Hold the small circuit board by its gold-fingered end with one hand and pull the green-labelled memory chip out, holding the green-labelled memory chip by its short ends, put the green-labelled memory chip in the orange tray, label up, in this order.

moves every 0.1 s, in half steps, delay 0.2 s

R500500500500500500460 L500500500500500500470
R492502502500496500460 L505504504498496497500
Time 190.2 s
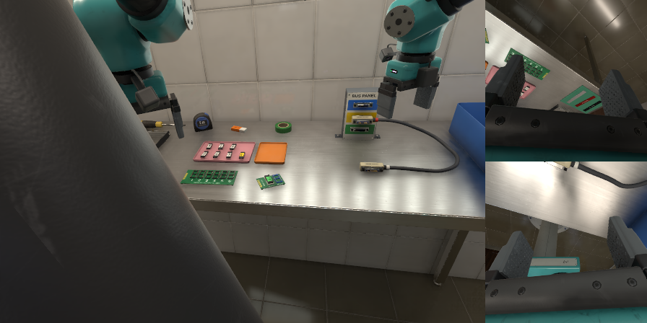C530 R587564405500600500595500530094 L454551369500600499405500470094

R480504505500490500460 L511510512496490493500
R464508506500482500467 L522520522493484488500
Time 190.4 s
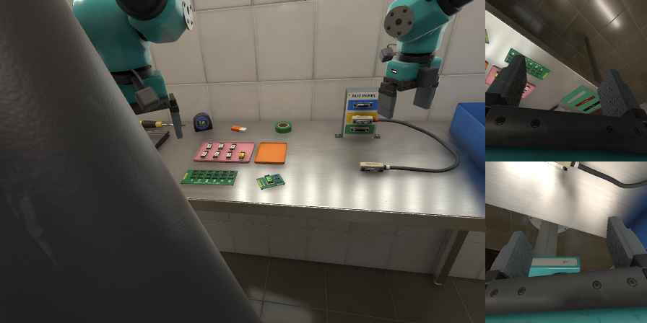C530 R586564405500600500595500531083 L454551369501600499405501469081

R452510509500474500500 L533528530490478483500
R444512511500470500500 L537532537489474481500
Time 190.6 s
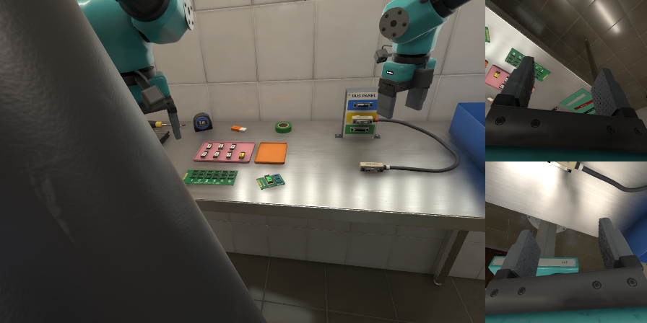C530 R583565406500600500593500537065 L456553371506600497407504463064

R441514510500468500500 L538532538488472479500
R443514509500470500500 L537530537488472479500
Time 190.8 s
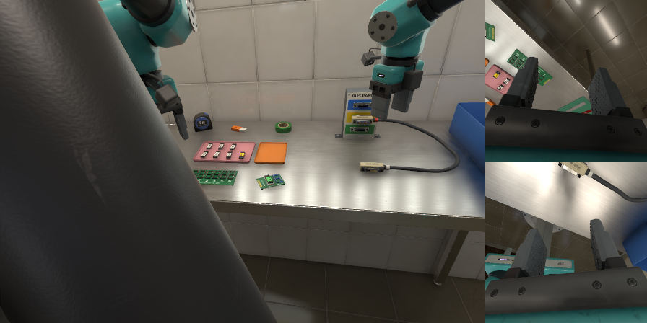C530 R577566407500600500588500547050 L460557375513599493412509454064

R441516510500470500500 L537532537488472479500
R443516509500470500500 L537532534490472478500
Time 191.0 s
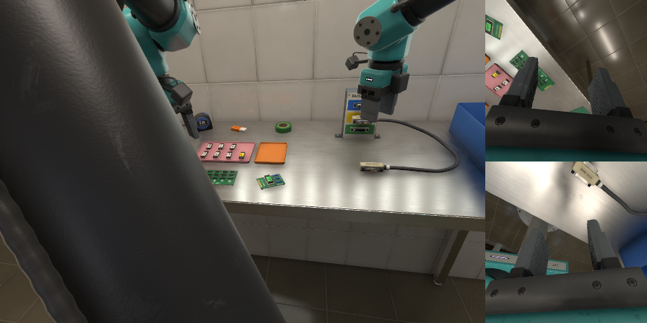C530 R570568409500600500582500557050 L465560379522597491418513444064

R443516509500468500500 L537534534490472478500
R443516509500468500500 L536534535488474479500
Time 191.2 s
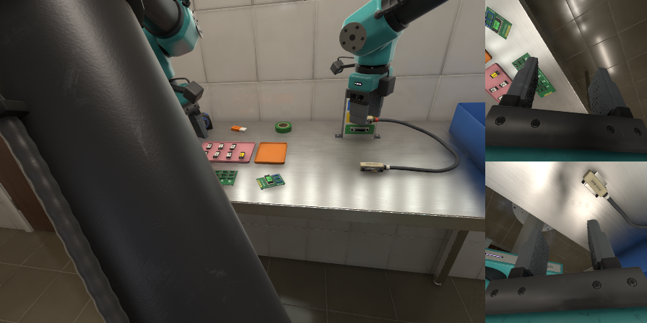C530 R564569410500600500575500566050 L469564383530595489426516435064

R443518509501470502500 L537534537488474479500
R443520509501470502500 L537534537488472479500
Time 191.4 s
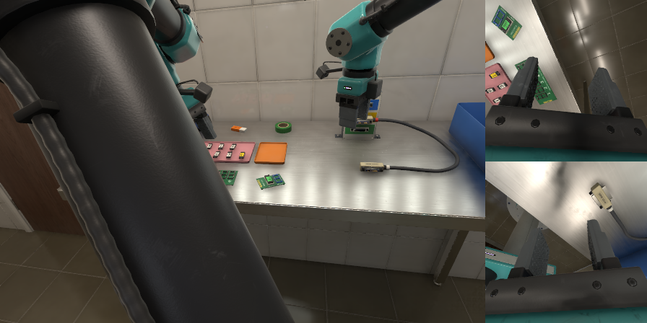C530 R558571411501600500566500575050 L473568387539592489434519427064

R443522509500470500500 L536534535488472479500
R445524508500470500500 L535534533490472478500
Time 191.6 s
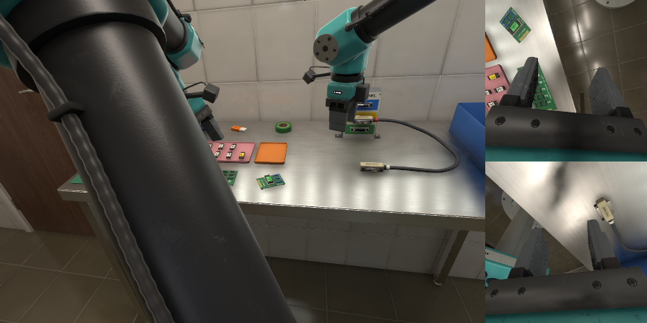C530 R552573412500600500557500582050 L477571391547588489444520420064

R447524507500470500500 L535534533490472478500
R447526507500468500500 L535536533488472479500
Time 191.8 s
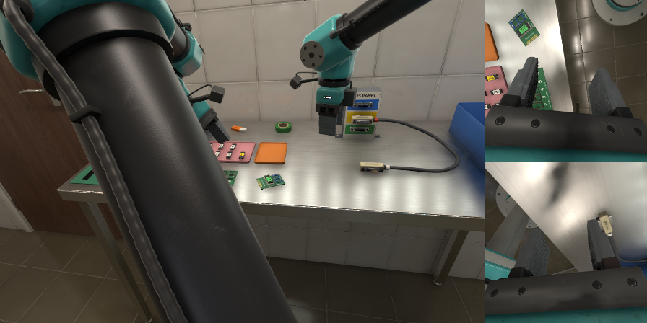C530 R546576413500600500547500588050 L481575394555583491454520413064

R448530509500470500500 L535538533489472481500
R449530508500470500500 L534538531491472480500
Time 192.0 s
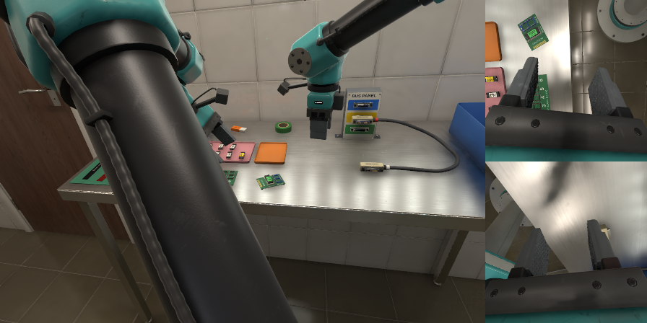C530 R540579414500600500536500593050 L485579398562578493465519408064

R450532505500470500500 L534538531490474478500
R452534504501468502500 L533540530488472479500
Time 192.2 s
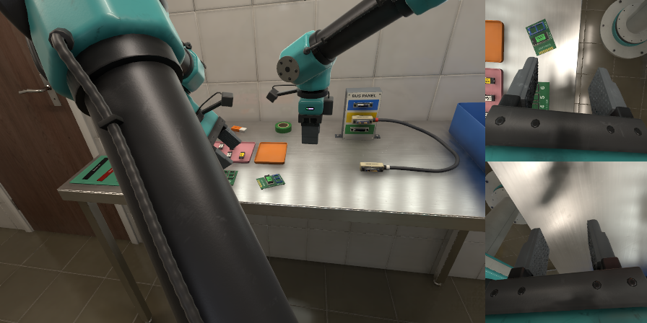C530 R534582415501600500526500597050 L488583401568574497476518404064

R455538505501470502500 L530542529488472479500
R456542504500470500500 L529544527490472478500
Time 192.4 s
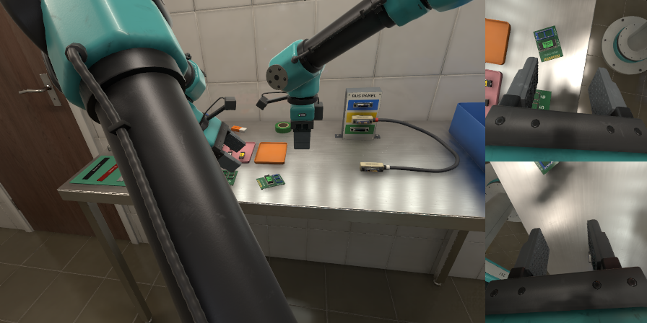C530 R529586415500600500514500599050 L492588405573568501488514402064

R458546503500468500500 L528546525488472479500
R466544501500470500500 L527544519489474481500
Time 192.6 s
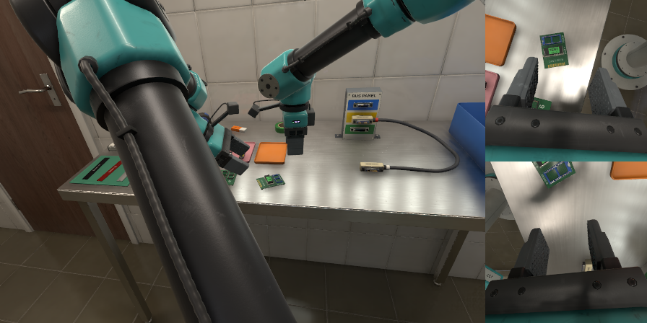C530 R524590416500600500502500600050 L496593408578562506499511401064

R475544500500474500500 L523542517490476483500
R481538499500480500500 L518534511492480486500
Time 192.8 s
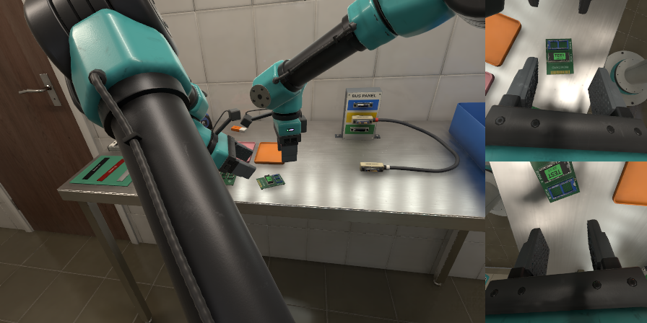C530 R520595416500600500491500600050 L499597410582557511510506401064

R487528498501484502500 L510526506496486489500
R495516498501490502500 L505516502498492492500
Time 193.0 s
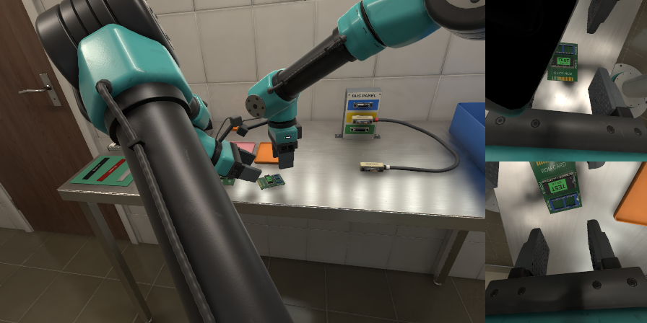C530 R518600416501600500483500598050 L501601411584552516518502402064

hold
R500502500 L501500502500498500500
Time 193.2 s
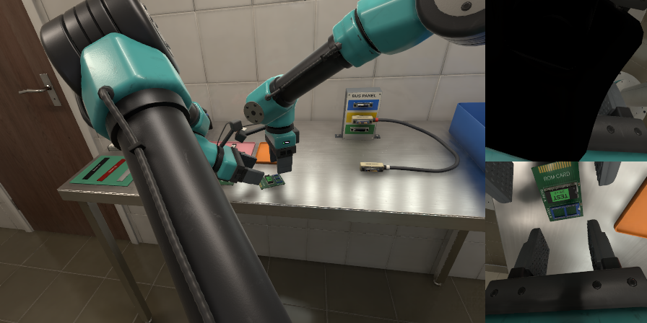C530 R517601416500600500478500598050 L501603412585550518521500402064

hold
L500500500500500500496
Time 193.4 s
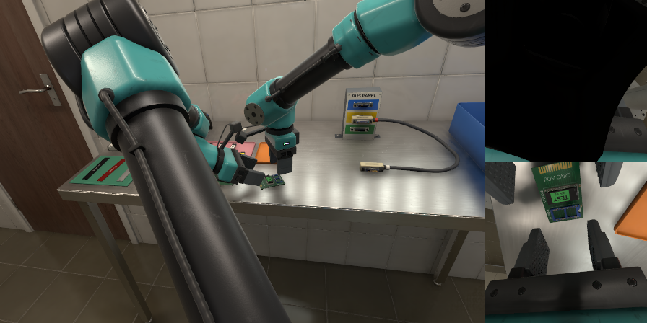C530 R517602416500600500478500598050 L501603412585550519522500402064

R497502499 L503510498
R495506498500502500500 L511524499
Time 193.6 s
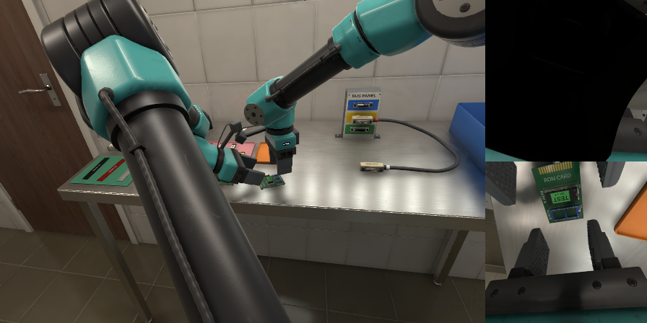C530 R517602416500600500478500598050 L501603412585550519522500402064

R490510499 L511528499
R490512499 L507524501
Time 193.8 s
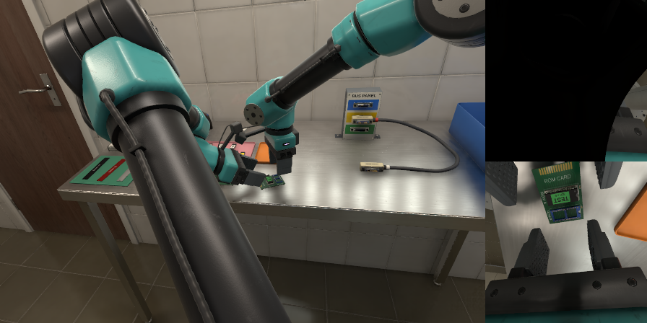C530 R516602415500600500479500598050 L502606412585550519522500402064

R489514497 L503516501
R487516498 L502510499500500500460
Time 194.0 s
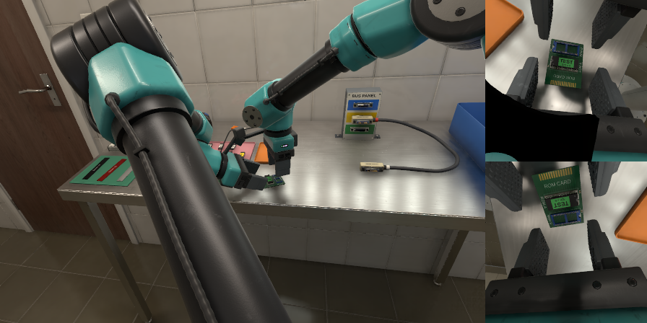C530 R515604415500600500479500598050 L503608412585550519522500402060

R487514498 L500504500500500500460
R490512499 L500502500500500500460
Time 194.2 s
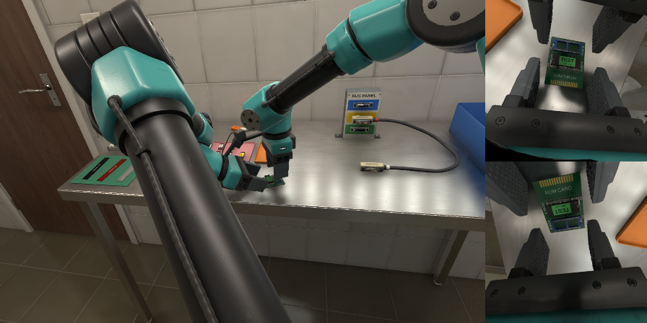C530 R514605415500600500479500598050 L503610412585550519522500402051

R492510498 L500500500500500500490
R494508497 L500500500500500500490
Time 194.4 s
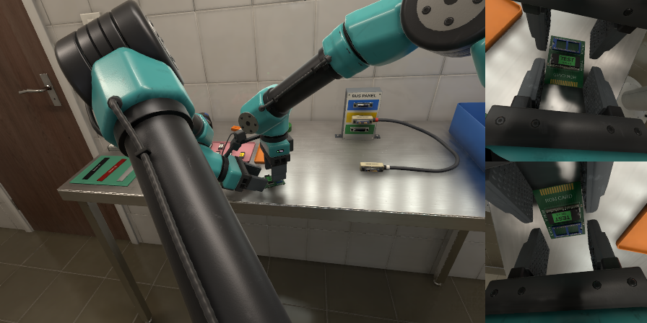C530 R513607415500600500479500598050 L503610412585550519522500402049

R495506498 L500500500500500500490
hold
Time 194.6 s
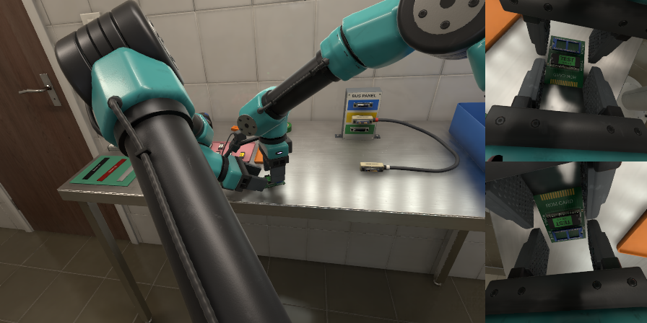C530 R512607415500600500479500598050 L503610412585550519522500402049

R500500500
hold
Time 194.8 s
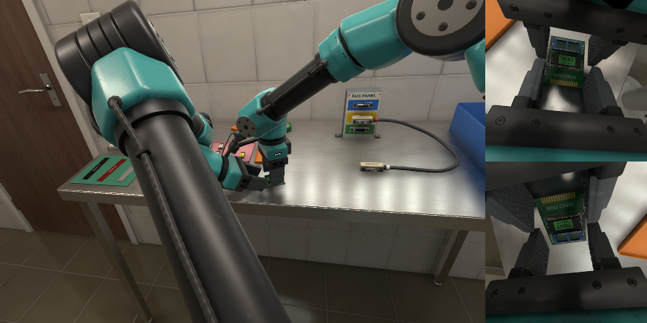C530 R512608415500600500479500598050 L503610412585550519522500402049

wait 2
R497506499500500500494
R496510500
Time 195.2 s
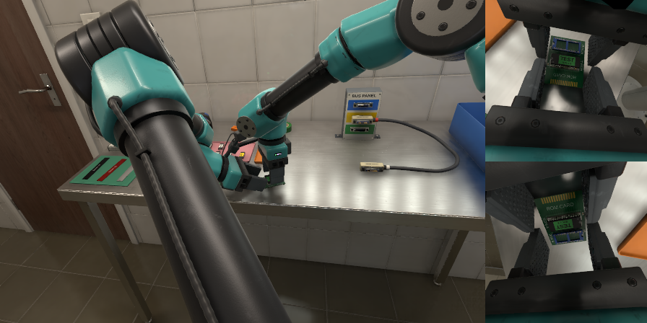C530 R512608415500600500479500598050 L503610412585550519522500402049

R496510500
R497508499
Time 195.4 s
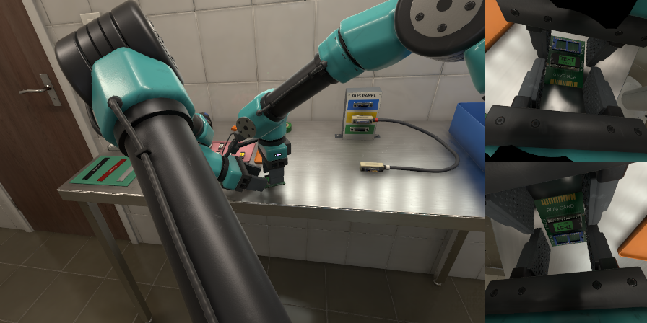C530 R511609414500600500479500598044 L503610412585550519522500402049

hold
hold
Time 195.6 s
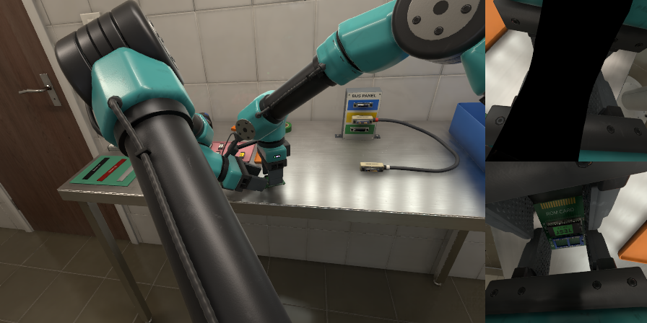C530 R511610414500600500479500598044 L503610412585550519522500402049

R500500500500500500460
R500500500500500500460
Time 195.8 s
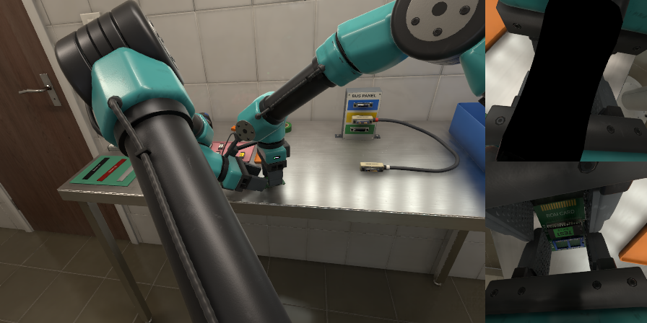C530 R511610414500600500479500598044 L503610412585550519522500402049

R500500500500500500460
R500500500
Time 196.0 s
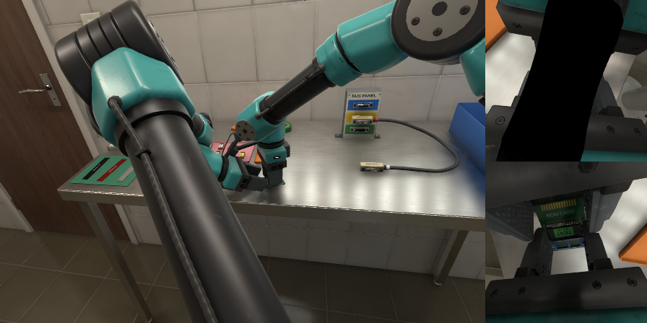C530 R511610414500600500479500598037 L504610412585550519522500402049

hold
hold
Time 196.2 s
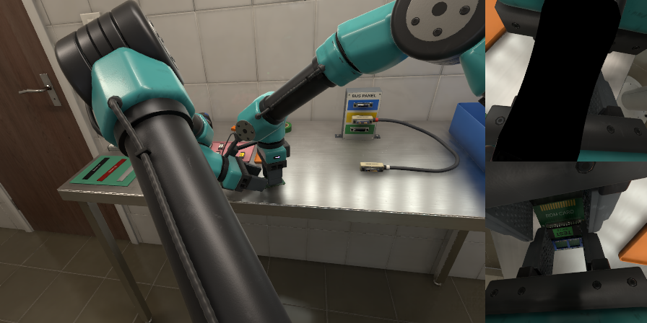C530 R511610415500600500479500598036 L504610412585550519522500402049

R500496500 L500502500
R500490500
R500486500 L500504500
R500484500
R500482500
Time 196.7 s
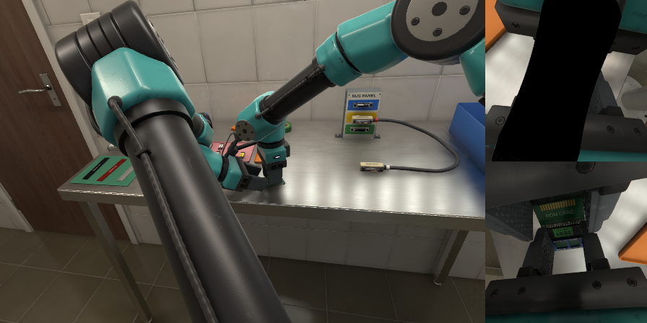C530 R511609414501600500479500598036 L504609412585549519522500402049

R500478500 L498506501499500503500
R503476501
